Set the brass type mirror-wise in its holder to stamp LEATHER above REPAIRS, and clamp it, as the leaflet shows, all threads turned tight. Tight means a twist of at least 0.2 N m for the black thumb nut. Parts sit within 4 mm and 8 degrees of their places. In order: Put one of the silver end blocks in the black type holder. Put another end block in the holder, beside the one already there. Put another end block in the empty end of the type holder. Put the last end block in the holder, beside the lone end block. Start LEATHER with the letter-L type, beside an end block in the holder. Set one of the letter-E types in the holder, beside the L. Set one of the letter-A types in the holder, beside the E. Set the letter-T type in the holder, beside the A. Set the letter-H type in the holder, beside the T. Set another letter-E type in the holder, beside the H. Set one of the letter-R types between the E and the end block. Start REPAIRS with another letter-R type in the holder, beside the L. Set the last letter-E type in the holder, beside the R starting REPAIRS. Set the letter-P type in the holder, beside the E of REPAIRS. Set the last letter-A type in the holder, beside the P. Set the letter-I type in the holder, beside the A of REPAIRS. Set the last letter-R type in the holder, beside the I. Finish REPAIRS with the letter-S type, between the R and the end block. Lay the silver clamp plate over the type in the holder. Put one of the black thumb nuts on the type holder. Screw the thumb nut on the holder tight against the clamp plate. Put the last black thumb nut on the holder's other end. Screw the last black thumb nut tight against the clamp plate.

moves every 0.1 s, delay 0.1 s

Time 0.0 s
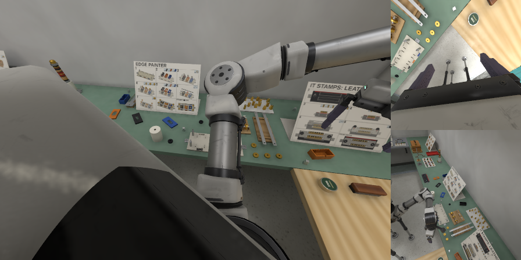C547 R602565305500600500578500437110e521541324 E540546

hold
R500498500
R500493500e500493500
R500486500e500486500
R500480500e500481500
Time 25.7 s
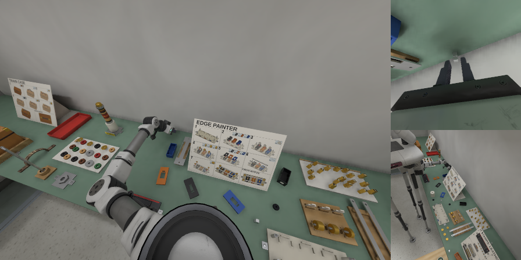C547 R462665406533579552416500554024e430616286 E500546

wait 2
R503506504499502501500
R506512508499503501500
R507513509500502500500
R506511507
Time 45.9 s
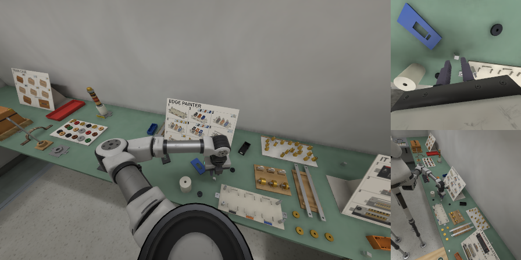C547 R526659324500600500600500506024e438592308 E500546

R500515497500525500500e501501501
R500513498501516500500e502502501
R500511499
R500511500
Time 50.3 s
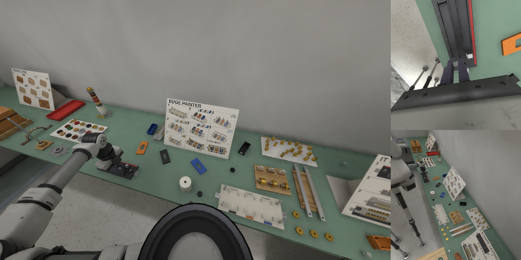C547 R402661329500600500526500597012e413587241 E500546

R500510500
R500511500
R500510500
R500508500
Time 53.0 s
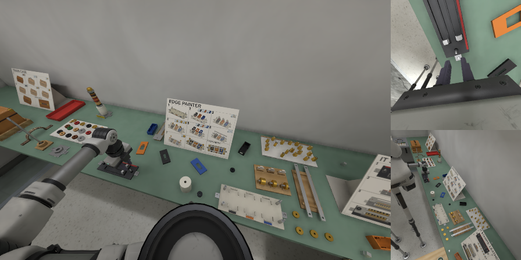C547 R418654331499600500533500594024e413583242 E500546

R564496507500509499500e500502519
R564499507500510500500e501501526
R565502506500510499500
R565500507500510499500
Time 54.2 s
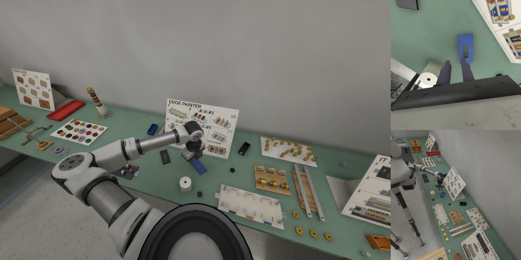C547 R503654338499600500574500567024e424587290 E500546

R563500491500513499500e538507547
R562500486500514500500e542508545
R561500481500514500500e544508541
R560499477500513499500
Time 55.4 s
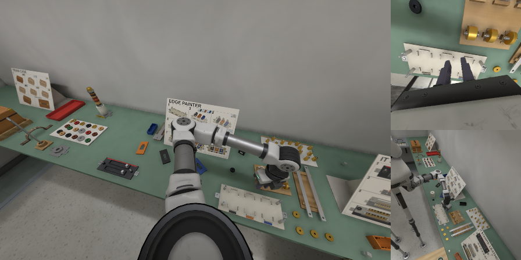C547 R579653305499600500599501512024e491592335 E500546

R553500464500513499500e567502496
R553500464500512499500
R553500464500512500500
R553500465500512500500
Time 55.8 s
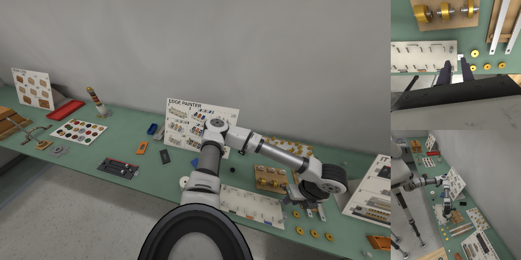C547 R602653289500600500600500493024e521592334 E500546

R554500466500511499500
R554500466500510499500
R554500466500510499500
R554500466500510499500e550501464
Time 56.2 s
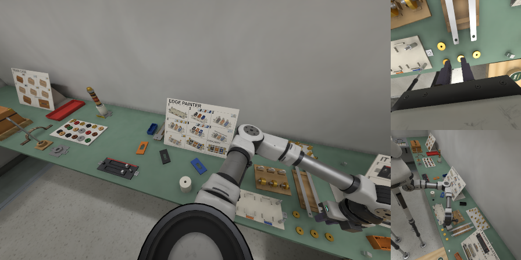C547 R626653274499600500597501476024e548591324 E500546

R555501466500509499500
R555502466500508499500
R553503467500507499500
R549504470500507499500
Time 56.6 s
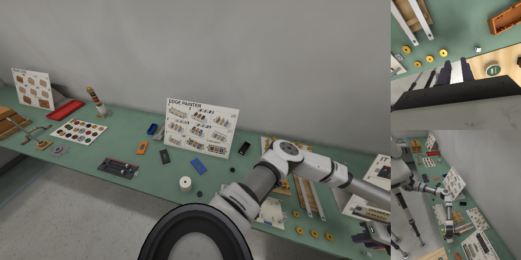C547 R650653259499600500593501463024e570591306 E500546

R536509479500505499500
R521514489500503499500
R510511497
hold
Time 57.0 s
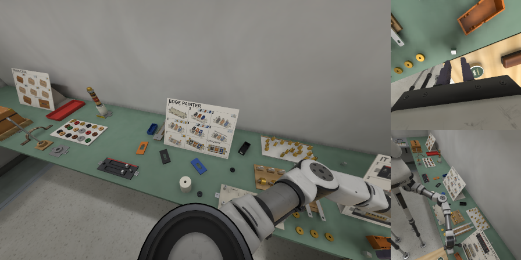C547 R664658251499600500590501457024e582592289 E500546

hold
hold
hold
hold
hold
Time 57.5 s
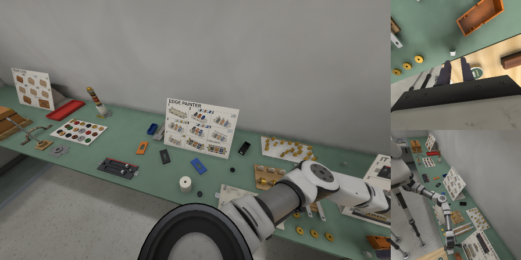C547 R664658251500600500590500457024e582592288 E500546

hold
R499512506500510500500
R498523510500518500500
R498522507500513500500
R499514502
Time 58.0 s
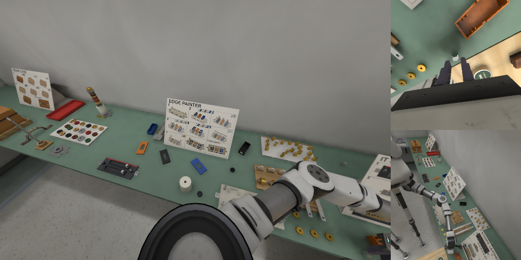C547 R664664254500600500582500443024e582594289 E500546

R500511501
R500510500
R500508500
R500505500500500500476
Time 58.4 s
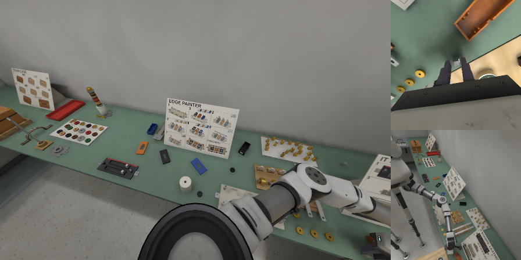C547 R663669254500600500582500442024e581597288 E500546

hold
hold
hold
hold
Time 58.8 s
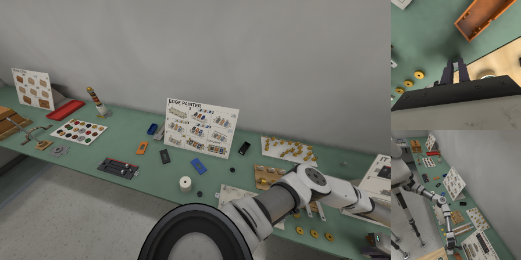C547 R663670254500600500582500442012e581597288 E500546

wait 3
R500482500500498500500
R498464502500495500500
R483459511500490500500
R466466521500485500500e475489542
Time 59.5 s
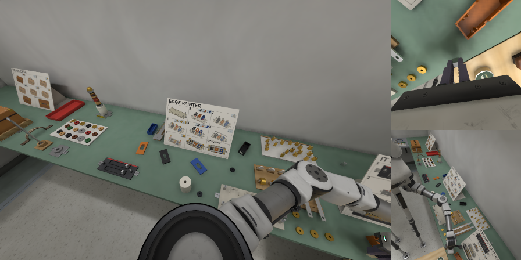C547 R663662254500600500584500445012e581594290 E500546

R454477530500482500500
R448487533499480501500
R445493534499477501500
R445496534500476501500
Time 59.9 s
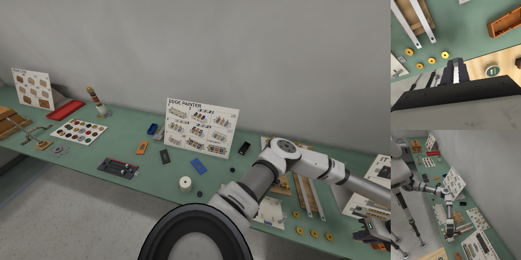C547 R645651265501600500595499468012e566590310 E500546

R445499535500475501500
R445500535500473501500e446506532
R444500535499472501500e442508528
R445500535499471501500e439506524
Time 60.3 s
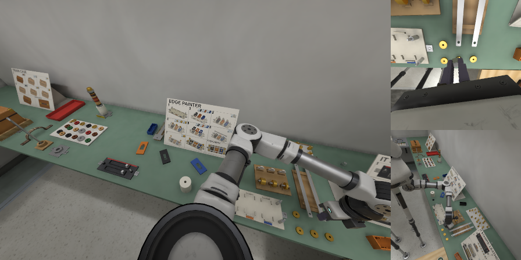C547 R621650280501600501600499506012e543591327 E500546

R445501535499469501500e439505518
R445501535500468501500e436503514
R445501535500468501500e433504509
R445500536500467501500e433504503
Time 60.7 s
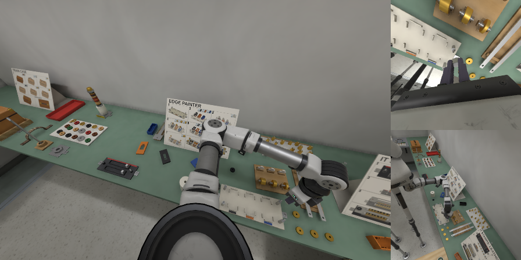C547 R596650295501600500587499549012e516593335 E500546

R446501536500466501500
R446501536500466500500
R447500537500465500500
R447500537499464501500
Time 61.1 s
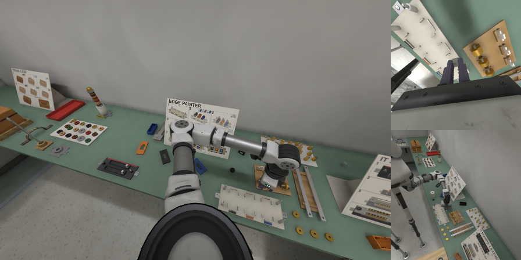C547 R572650310501600500552499585012e485595334 E500546

R447500537499464501500e440504477
R447500536500465500500
R445500533501464500500
R442500529500464501500
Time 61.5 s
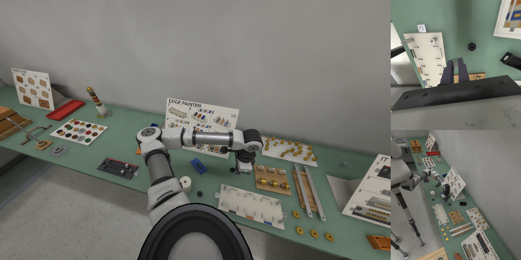C547 R549650325501600500500500600012e459596323 E500546

R440500524500464501500
R439500520500464501500e456504458
R438500514500464500500
R437500509500464500500
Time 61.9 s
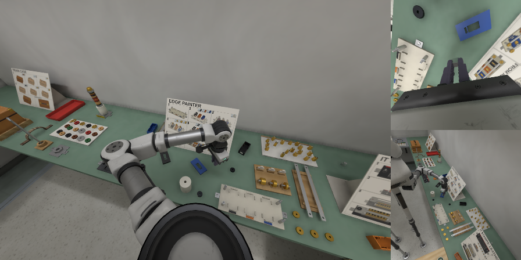C547 R522650336500600500447500585012e437597306 E500546

R437500506500464501500
R436500504500465501500
R436500503500466500500e477503450
R436500503500466500500e482505452
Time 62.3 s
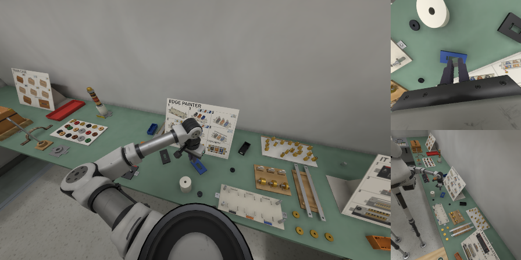C547 R494650338500600500411500545012e423597284 E500546

R436500504500466500500
R436500505500467501500
R436500505499468501500
R436500505500469500500
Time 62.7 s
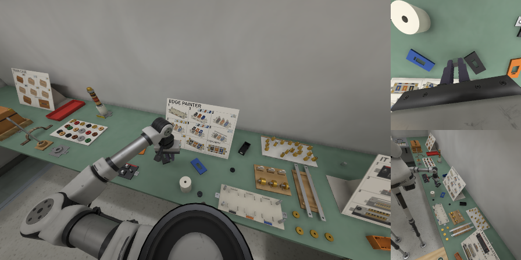C547 R466650339500600500400500494012e416598265 E500546

R436500505500470500500e497502477
R436500505500470501500e498502483
R436500506500471501500e499500490
R436500506500473501500
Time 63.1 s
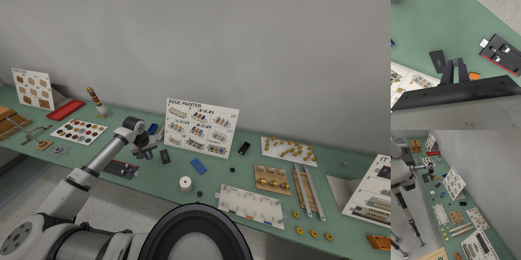C547 R438650341501600500414500450012e415598254 E500546

R436501506500475500500
R436501506500476501500
R437502507500477501500
R437503507500479501500
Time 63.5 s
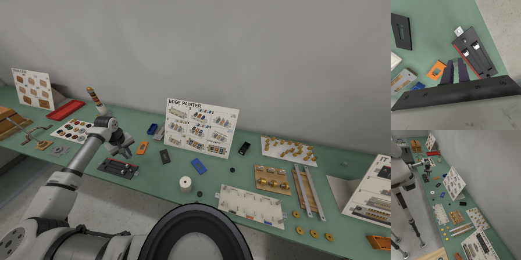C547 R410651343501600499440500420012e414597254 E500546

R438506506501481501500
R444510506501483501500
R464518505500487501500
R485523503500492501500
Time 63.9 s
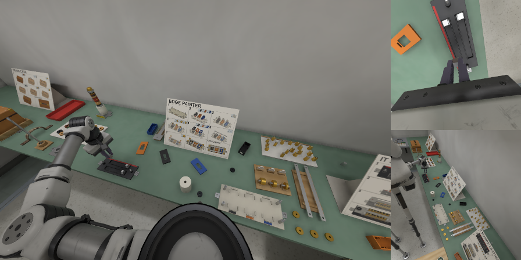C547 R383653345501600500467500406012e415595261 E500546

R496516502500496501500
R500505501
R501500501
hold
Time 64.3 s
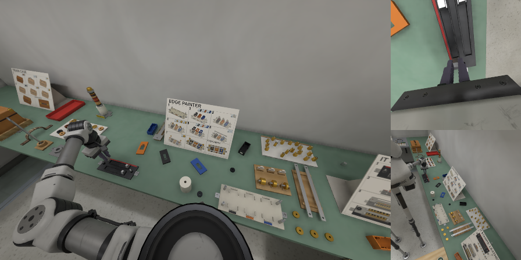C547 R379660345500600500475500403012e416597264 E500546

hold
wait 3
R501505500
R501510501
R501512501
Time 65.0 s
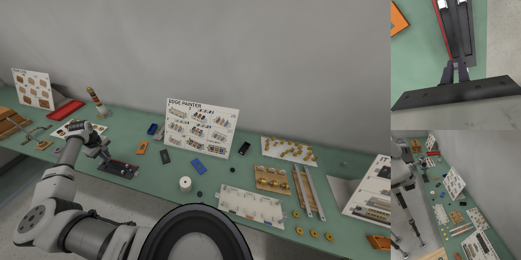C547 R379660345500600500475500403012e416598264 E500546

R500510500
R500508499
R500507500
R500506500
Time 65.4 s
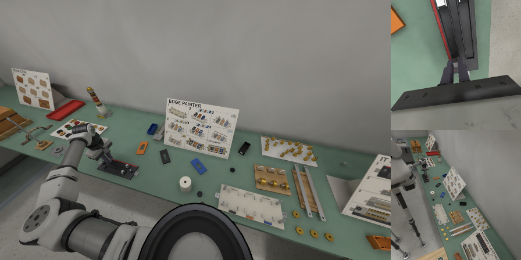C547 R379665345500600500475500403012e417600264 E500546

R500504500
R498502501
R497502501
R498502501
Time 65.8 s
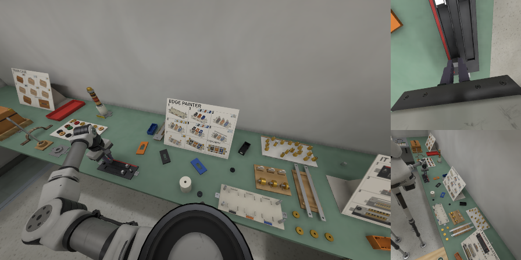C547 R379667346500600500474500403012e417601265 E500546

hold
R498501500
hold
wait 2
R498500500501500501510
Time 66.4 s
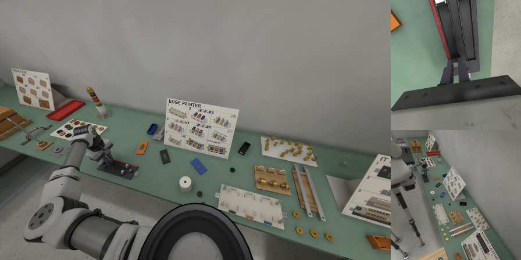C547 R379667346501600500474500403012e417601265 E500546

R498500500501500501509
R498500500500500501500
hold
R499500500
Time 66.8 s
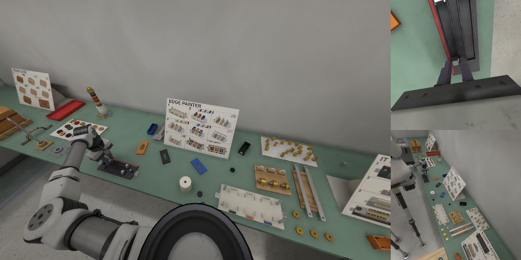C547 R378667346500600500474500403021e417601265 E500546

hold
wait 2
E491500
E468500
E438500
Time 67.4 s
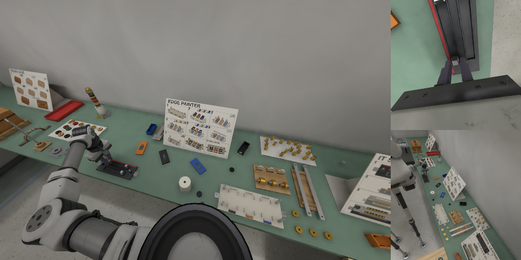C547 R376667343500600500476500403021e416601263 E499546

E417500
E417500
E439500
hold
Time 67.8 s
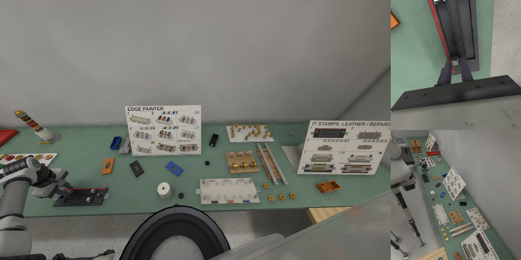C547 R346667297500600500508500400021e410601233 E480546

hold
hold
hold
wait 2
R500481500500501500503
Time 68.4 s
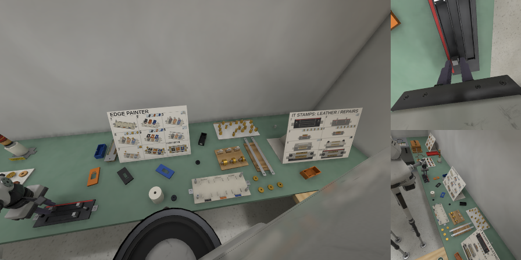C547 R341667284500600500516500401021e410601226 E476546

R502461501500503500500
R514450507500505500500e499482490
R529450514500506500500
R541457520500507500500
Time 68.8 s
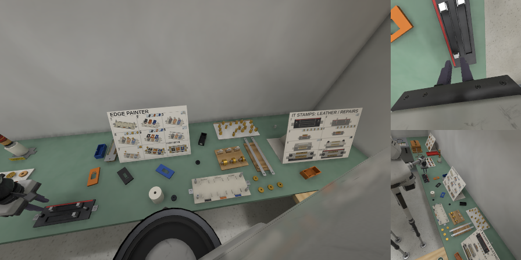C547 R344654286500600500512500401024e409595224 E476546

R549465524500508499500
R554472527500509499500
R557476528500510499500
R558480529500510499500
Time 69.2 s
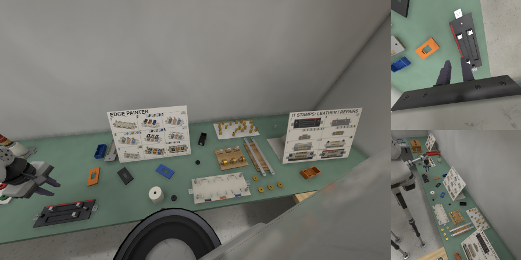C547 R364637296499600500500500400024e410590219 E476546

R559483529500511499500e497482506
R560487530500512499500e496482511
R561490530500512499500
R561494530500512499500
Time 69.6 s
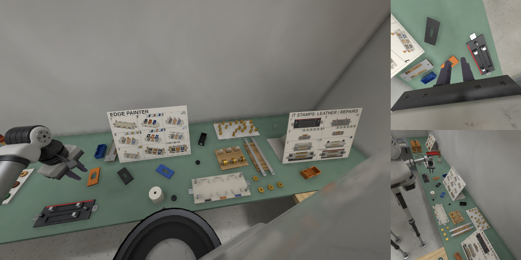C547 R389630309499600500483500401024e409584222 E476546

R561498530500512499500
R561500530500512499500
R561500530500512499500
R560500530500513499500e498501544
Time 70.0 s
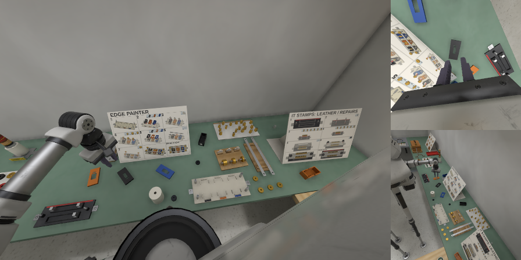C547 R415628322500600500466500406024e406583234 E476546

R560500530500513500500e500501547
R560501529500512500500e503500550
R560501529500512499500
R560501530501512499500
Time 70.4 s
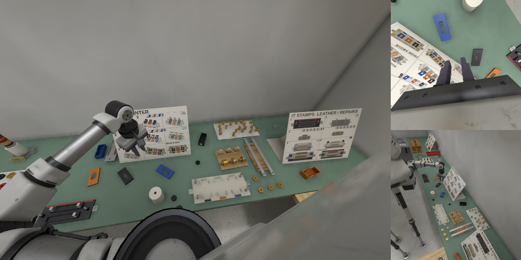C547 R442628336499600499449499414024e406582254 E476546

R560501530501512499500
R560504529500512500500
R560507529500511500500e524502557
R560509529500510499500
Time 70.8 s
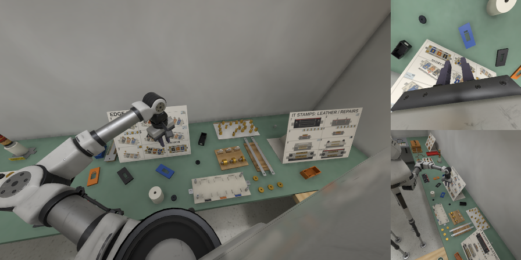C547 R468629349500600500434499425024e412580279 E476546

R559511529500510499500
R558513529501509500500
R558516528501508500500
R555521527501508500500e541513540
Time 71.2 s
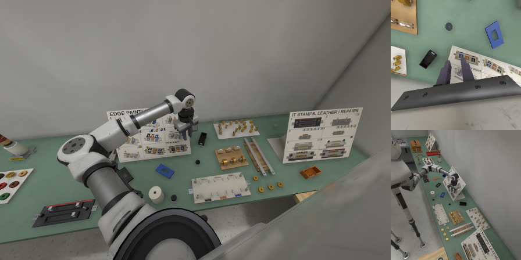C547 R494633362500600499423499436024e427581303 E476546

R548525524501507500500e539515533
R530530515500505499500
R511530506500503499500
R501519502
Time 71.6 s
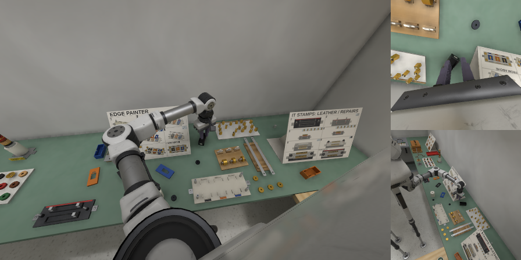C547 R513644372500600499417499444024e442586318 E476546

hold
R499500500501500500500
hold
hold
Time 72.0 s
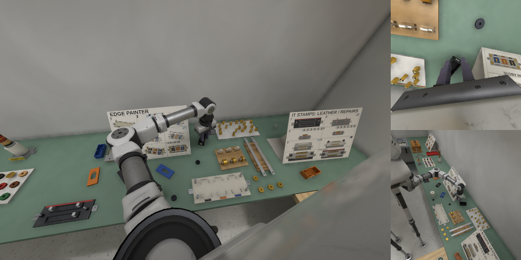C547 R514649373500600500417500445024e443589318 E476546

B504496496
B510489488
R501502501 B516481480
B522474473
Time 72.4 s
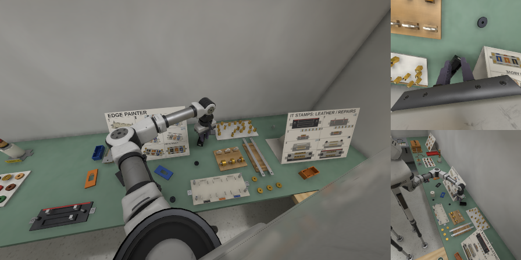C546 R514648373500600500417501445024e443589318 E476546

B527468467
B530464462
B531461460
B532461459
